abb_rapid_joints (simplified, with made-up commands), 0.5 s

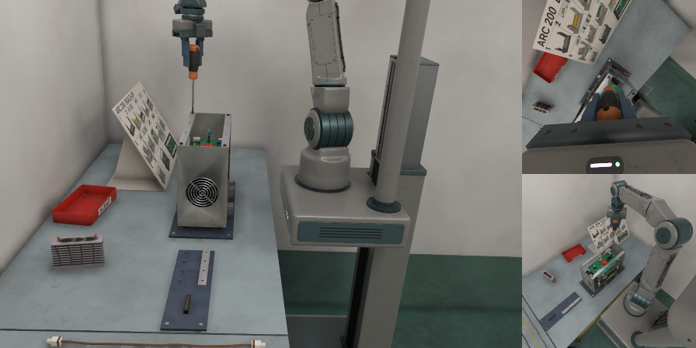R joints 76 11 59 92 -10 81 35, 452 -187 406, 0 0 -100, -77 -63 0, 33. Torso joints 504. Base. Camera 320 1250 639, -6 -92 -38, -100 4 6
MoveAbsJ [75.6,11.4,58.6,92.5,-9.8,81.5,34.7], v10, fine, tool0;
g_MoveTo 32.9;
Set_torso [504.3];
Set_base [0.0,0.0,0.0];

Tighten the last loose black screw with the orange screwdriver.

MoveAbsJ [69.9,9.6,50.8,93.0,-7.7,80.9,87.2], v80, fine, tool0;
g_MoveTo 22.7;
Set_base [0.1,0.0,0.0];
